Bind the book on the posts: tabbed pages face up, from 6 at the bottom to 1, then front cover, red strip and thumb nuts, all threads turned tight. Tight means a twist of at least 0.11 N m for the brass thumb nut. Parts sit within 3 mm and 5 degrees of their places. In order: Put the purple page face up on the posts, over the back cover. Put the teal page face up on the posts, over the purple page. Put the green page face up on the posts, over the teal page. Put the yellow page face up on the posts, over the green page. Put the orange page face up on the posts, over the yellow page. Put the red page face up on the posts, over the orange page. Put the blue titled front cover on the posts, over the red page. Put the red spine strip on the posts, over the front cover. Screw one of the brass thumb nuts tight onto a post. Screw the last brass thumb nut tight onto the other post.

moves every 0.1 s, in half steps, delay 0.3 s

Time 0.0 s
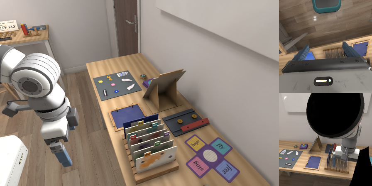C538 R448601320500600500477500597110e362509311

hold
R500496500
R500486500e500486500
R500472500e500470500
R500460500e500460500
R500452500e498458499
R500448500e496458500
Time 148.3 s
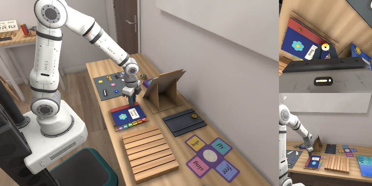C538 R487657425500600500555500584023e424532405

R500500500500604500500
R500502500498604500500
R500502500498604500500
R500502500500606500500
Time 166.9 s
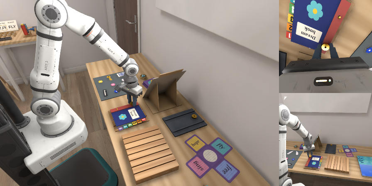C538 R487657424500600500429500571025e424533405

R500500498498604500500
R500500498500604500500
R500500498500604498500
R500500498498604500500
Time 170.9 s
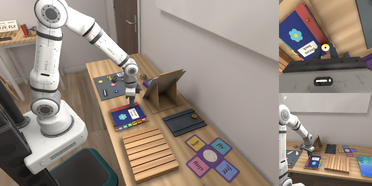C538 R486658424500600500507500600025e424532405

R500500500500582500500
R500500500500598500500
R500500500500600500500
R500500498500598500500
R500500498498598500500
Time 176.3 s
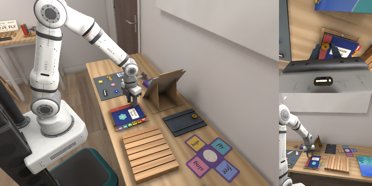C538 R486656424500600500569500427037e423532405

R518486438498426500500
R522488435500422500500
R528488435500422500500
R538490440500420500500
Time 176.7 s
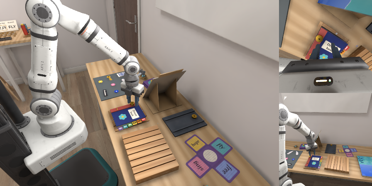C538 R489651416500600500589500454037e420531401

R547492447498420500500
R557492452498422500500
R568492459500422500500
R577496466500422500500
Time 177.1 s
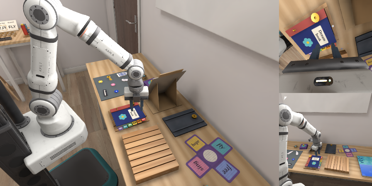C538 R495648402500600500599500511037e422531397

R584500475498424500500
R589502489498428500500
R595502502500430498500
R602506514500432498500
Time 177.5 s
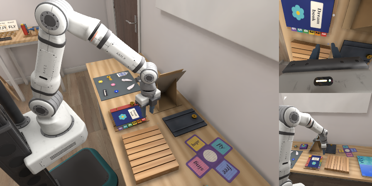C538 R509646393500600500576500565037e432535394

R607508523500434498500
R610510529500436496500
R608508529500436496500
R606508529500438496500
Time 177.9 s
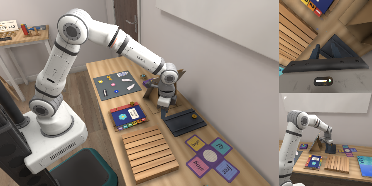C538 R530647393501600499533500594037e447544394

R599510526502444498500
R574508521502458498500
R546504513500472498500
R521498508500486498500
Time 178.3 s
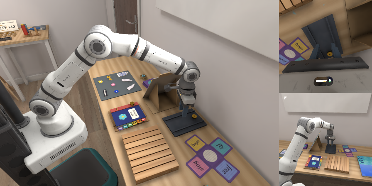C538 R553649399503600500485501599037e464559397

hold
hold
hold
hold
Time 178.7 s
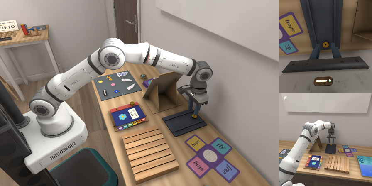C538 R564650402503600501463500593037e472570398

R502508500
R506516501
R512530503
R515540505
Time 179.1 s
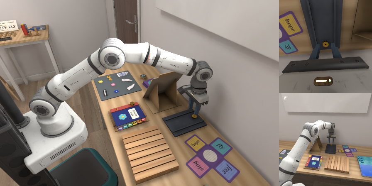C538 R565650402503600501463500593037e472570398

R510542503
R506536501
R502526500500502498500
R502516500
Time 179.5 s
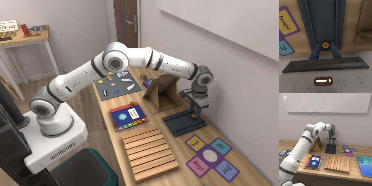C538 R567657403503600501463500593037e475574398

R500506500
R500502500
hold
R500500500502500500463
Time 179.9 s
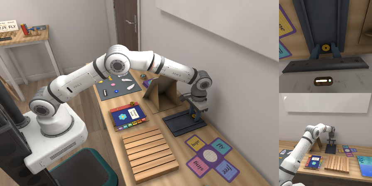C538 R568662403504600501464501593037e476576398

hold
hold
hold
hold
hold
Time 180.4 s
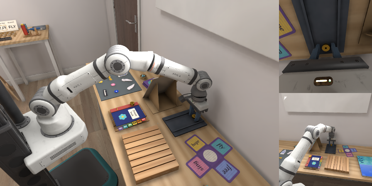C538 R568663403504600502464500593033e477577398

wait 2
R498484500
R490470497
R461464490
R428464483500496500500
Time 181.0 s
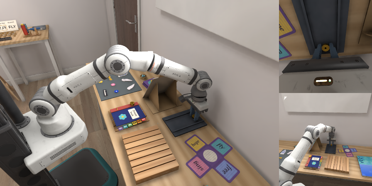C538 R568663403504600502464500593025e477576398

R404466482498482502500
R393472481498466502500
R392480481498448502500
R390480483498436502500
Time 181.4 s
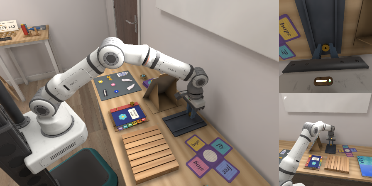C538 R560656401504600502463500593025e469566397

R390480485498430502500
R390482487498430502500
R393486495498434502500
R396488505498440502500
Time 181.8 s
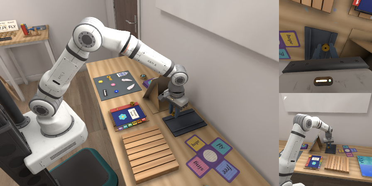C538 R536651397503600501432501574025e453548395

R397490515498444502500
R398492522498448502500
R401496534498454502500
R404500544500460502500
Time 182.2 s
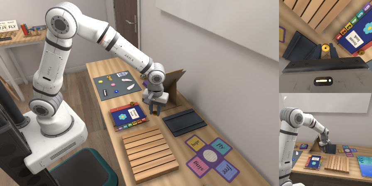C538 R513648396502600501405502533025e435537395

R405502552500464502500
R405502556500466502500
R405504558500466502500
R411506557500468502500
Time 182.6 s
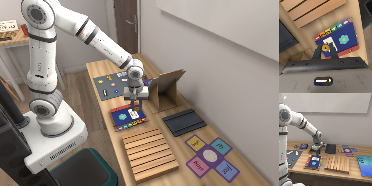C538 R491647403501600500400501497025e418530397

R432514545500476502500
R457522529500486502500
R481516512500494500500
R494506505500498500500
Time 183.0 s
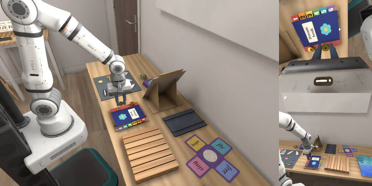C538 R471648415501600500404500472025e404527399

hold
hold
hold
hold
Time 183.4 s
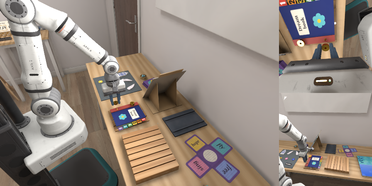C538 R465651419500600500406500465025e402527399

R502500496
R503502492
R505506487
R504508483
R504510483
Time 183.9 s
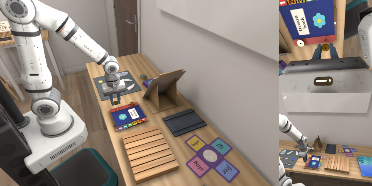C538 R465652419500600500406500465025e402527399

R503512490
R502512496
R500510498
R500508498
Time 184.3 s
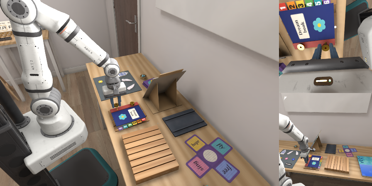C538 R466653416500600500406500465025e404527399

R500506500
R500506500
hold
hold
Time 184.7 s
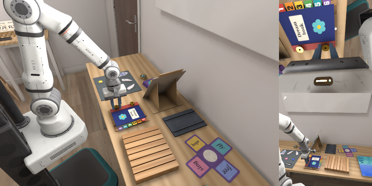C538 R466656415500600500406500465025e406527399

R498502500500546500500
R498502500500592500500
R498502500500610500500
R498502500500610500500
